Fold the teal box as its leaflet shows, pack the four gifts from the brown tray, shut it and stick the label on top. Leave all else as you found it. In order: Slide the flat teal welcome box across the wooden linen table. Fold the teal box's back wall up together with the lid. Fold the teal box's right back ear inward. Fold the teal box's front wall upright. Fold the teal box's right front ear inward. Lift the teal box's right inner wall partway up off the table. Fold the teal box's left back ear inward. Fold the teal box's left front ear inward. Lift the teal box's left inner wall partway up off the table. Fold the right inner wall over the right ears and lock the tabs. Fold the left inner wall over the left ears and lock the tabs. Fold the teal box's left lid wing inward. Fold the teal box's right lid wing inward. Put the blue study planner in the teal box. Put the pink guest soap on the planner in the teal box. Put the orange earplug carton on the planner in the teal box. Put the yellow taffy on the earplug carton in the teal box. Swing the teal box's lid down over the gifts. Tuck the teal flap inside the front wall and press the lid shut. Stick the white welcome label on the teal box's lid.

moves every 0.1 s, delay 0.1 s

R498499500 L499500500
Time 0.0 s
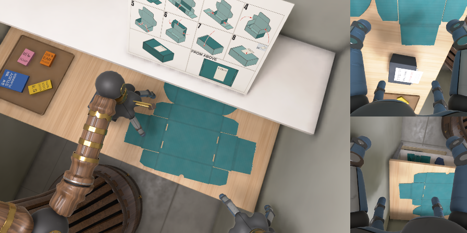C577 R553727207500600500447500585195t500390679i609500679m500609679r391500679e497662119 L452741310500600500553500415195t500610679i610500679m500390679r390500679e414676213

B499498504
B496493513
L498499500 B492485525
B489478538
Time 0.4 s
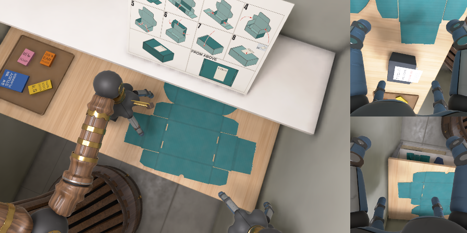C577 R553727210500600500445500583195t500390679i609500679m500609679r391500679e498662119 L449742310500600500555500417195t500610679i610500679m500390679r390500679e414676212

B486471549
R499499499 B484466558
B482462566
B481459571
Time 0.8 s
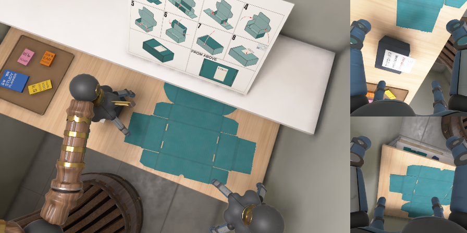C577 R549727224500600500433500574195t500390679i609500679m500609679r391500679e508662126 L431741307500600500567500426195t500610679i610500679m500390679r390500679e412676205

B480456575
B480456576
B480457574
B481459570
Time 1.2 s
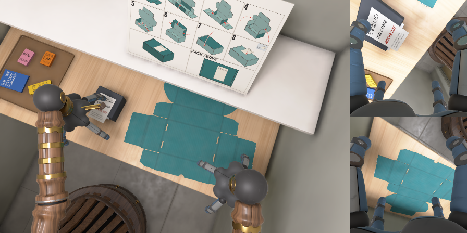C577 R541727244500600500418500557195t500390679i609500679m500609679r391500679e523662139 L407741298500600500582500443195t500610679i610500679m500390679r390500679e411676196

B483463565
B485468557
B487473547
B490479536
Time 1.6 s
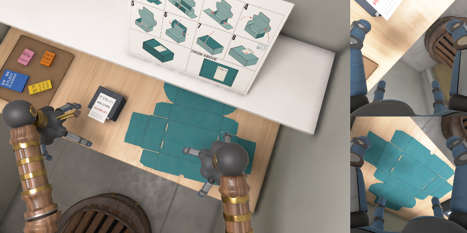C577 R531727259500600500408500540195t500390679i609500679m500609679r391500679e533661154 L389741287500600500592500460195t500610679i610500679m500390679r390500679e412676187

B493487524
B497494511
hold
hold
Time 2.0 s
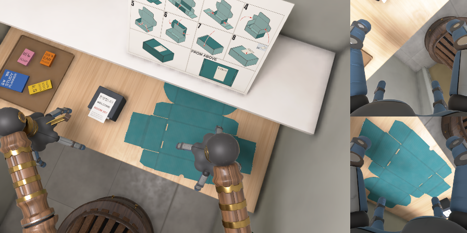C577 R527727263500600500406500535195t500390679i609500679m500609679r391500679e536661160 L384741283500600500594500465195t500610679i610500679m500390679r390500679e413676183

hold
hold
hold
R499500499 L499501499
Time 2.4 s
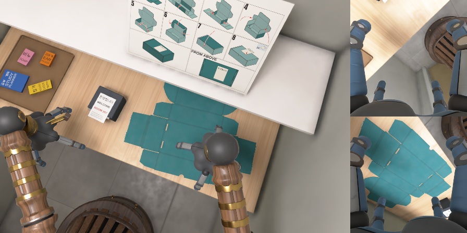C577 R527727264500600500406500535195t500390679i609500679m500609679r391500679e536662160 L384741283500600500594500465195t500610679i610500679m500390679r390500679e413676183

R498506499e500506503 L498507500e500507503
R498515500e500515503 L498515500e500516503
R499521500e499521503 L498522500e500521502
R499524500e498522502 L499525500e499521501
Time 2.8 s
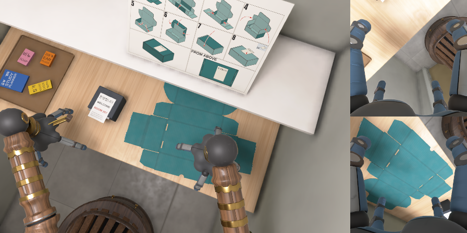C577 R527732264500600500406500535195t500390679i609500679m500609679r391500679e536665160 L384746283500600500594500465195t500610679i610500679m500390679r390500679e413679183

R499522499e499521502 L499523499e499520501
R498519499e500520502 L499519498e500520501
R498515499e501518503 L499515499e502519502
R498509499e502513503 L499509499e502514503
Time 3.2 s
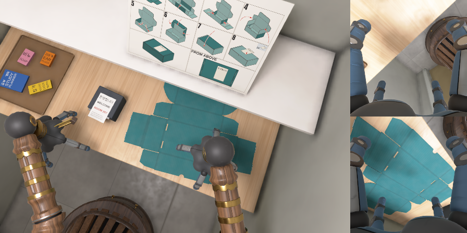C577 R527741264500600500406500535195t500390679i609500679m500609679r391500679e536674160 L384755283500600500594500465195t500610679i610500679m500390679r390500679e413688183

Re501505503
hold
hold
R499499499
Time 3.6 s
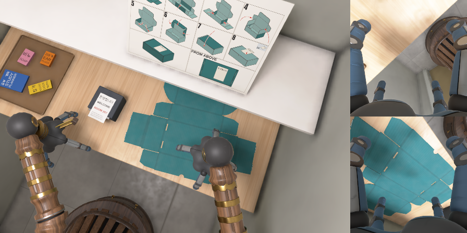C577 R527743264500600500406500535195t500390679i609500679m500609679r391500679e536678160 L384758283500600500594500465195t500610679i610500679m500390679r390500679e413692183

Li499500500m500501500r501500500
R500500500t500506500i494500500m500494500r506500500 L503499501501503500500t500494500i494500500m500506500r506500500
R502500501501501501500t500512500i489500500m500489500r511500500 L510497502502508501500t500488500i488500500m500512500r512500500
R504500503502503501500t500511500i489500500m500489500r511500500 L516495503503513501500t500489500i488500500m500512500r512500500
R506501505503505502500t500509500i489500500m500489500r511500500 L519494504504516501500t500491500i489500500m500511500r511500500
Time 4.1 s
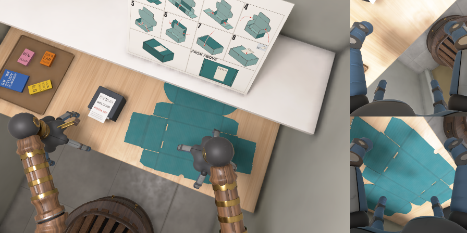C577 R527744264499600500406499535187t500397679i603500679m500603679r397500679e536678160 L386757284499600501592501460187t500603679i603500679m500397679r397500679e413693182

R507502506504506503500t500506500i489500500m500489500r511500500 L521494505504518501500t500494500i489500500m500511500r511500500
R508502507504506503500t500505500i489500500m500489500r511500500 L520494506504518501500t500495500i489500500m500511500r511500500
R508502507504506503500t500505500i489500500m500489500r511500500 L521494505505518501500t500494500i489500500m500511500r511500500
R508501508504506503500t500507500i489500500m500489500r511500500 L520495505505517501500t500493500i489500500m500511500r511500500
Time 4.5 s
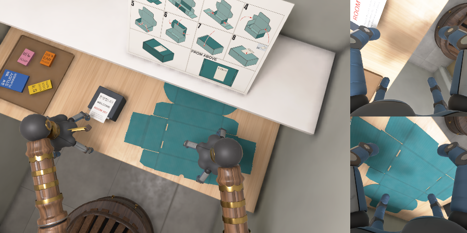C577 R530744266496600505409494542165t500407679i591500679m500591679r409500679e535679159 L394755286498600506580506440164t500594679i590500679m500410679r410500679e410695178

R508501507504507503500t500508500i489500500m500489500r511500500 L520495505504517501500t500492500i489500500m500511500r511500500
R508501507504507503500t500508500i490500500m500490500r510500500 L521495505504518501500t500492500i489500500m500511500r512500500
R509502507504506503500t500508500i496500500m500496500r504500500 L520496505505518501500t500491500i488500500m500512500r512500500
R508502508504506503500t500509500i496500500m500496500r504500500 L520496505505517500500t500491500i488500500m500512500r512500500
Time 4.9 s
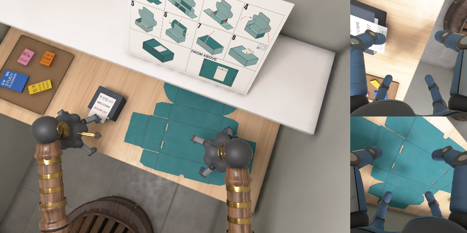C577 R535746271491599511415486551140t500416679i576500679m500576679r424500679e534681159 L405753289498599514558513420139t500584679i575500679m500425679r425500679e406698176

R508502507504507503500t500509500 L520496505504517500500t500491500i488500500m500512500r512500500
R508502507505507503500t500503500i488500499m500488499r512500499 L519497506504518501500t500491500i488500500m500512500r512500500
R508501507505506503500t500498500i499500500m500499500r501500500 L520498506505518501500t500490500i488500500m500512500r512500500
R508501507504506503500t500502500 L520498505505517501500t500488500i488500500m500512500r512500500
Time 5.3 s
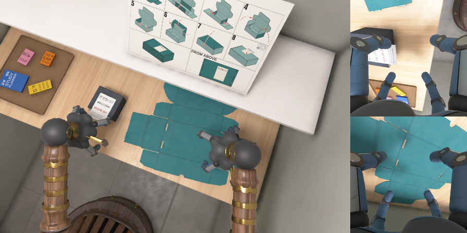C577 R538747274487598517421480557127t500426679i573500679m500573679r427500679e533682158 L413751292501598520538518409117t500574679i563500679m500437679r437500679e403701176

R508502507504506503500 L520498505504518500500t500488500i487500500m500513500r513500500
R508502507504507503500 L520500505504518500500t500488500i487500500m500513500r513500500
R508502507504507503500 L519501505505517501500t500487500i493500500m500507500r506500500
R508501508504506503500 L520500505505518501500t500487500i494500500m500506500r506500500e497502504
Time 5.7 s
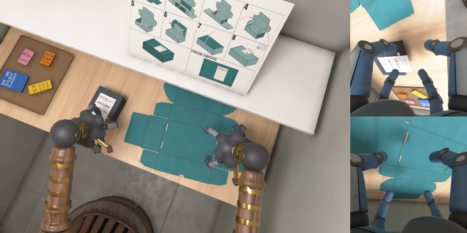C577 R543748278484595525429471564125t500428679i572500679m500572679r428500679e531684158 L424751295506596526509525404084t500557679i546500679m500454679r454500679e399703177

R508502507504506503500 L520500505504518501500t500487500i496500500m500504500
R508501507505507503500 L520500506504517501500t500497499i492500498m500508498r508500498
R508502507504507503500 L519500506505517500500t500490496i482500493m500518493r518500493
R508502507504506503500 L520501505505518500500t500497499i497500499m500503499r503500499
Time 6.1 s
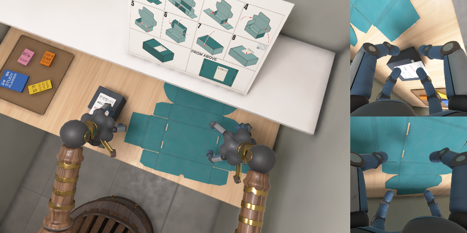C577 R547749282482593532437464568125t500428679i572500679m500572679r428500679e530685159 L433751298510595530482531407063t500543679i539500679m500461679r460500679e397704179

R508501507504506503500 L519501505504518501500t500491498i494500498m500506498r507500498
R508501507504507503500 L519502506504518501500t500501502i510500504m500490504r490500504
R508502507505507503500 L520502506505518500500
R507502507505506503500 L520503505505518500500e502498508
